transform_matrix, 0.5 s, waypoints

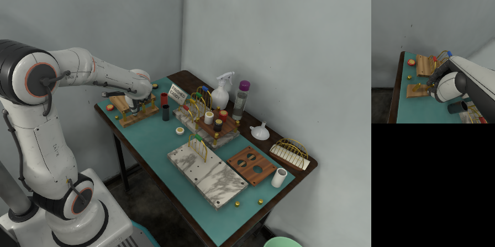R 461 298 78, 2 10 -100, 54 84 9, 2, tips 21 54 176, 34 78 179, 9 76 177, -14 61 79, -31 60 72. Base. Camera 44 -465 808, 51 52 -69, 75 -66 5
matrix: -0.843 0.537 0.023 0.461 0.536 0.838 0.097 0.298 0.032 0.094 -0.995 0.078; gripper: 0.002; thumb: 0.021 0.054 0.176; index: 0.034 0.078 0.179; middle: 0.009 0.076 0.177; ring: -0.014 0.061 0.079; little: -0.031 0.060 0.072
base: 0.000 0.000 0.000

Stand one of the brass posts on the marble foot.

matrix: -0.839 0.544 0.025 0.461 0.544 0.834 0.097 0.297 0.032 0.095 -0.995 0.092; gripper: 0.000; thumb: 0.024 0.064 0.173; index: 0.032 0.070 0.176; middle: 0.009 0.074 0.176; ring: -0.014 0.062 0.079
base: 0.000 0.001 0.000
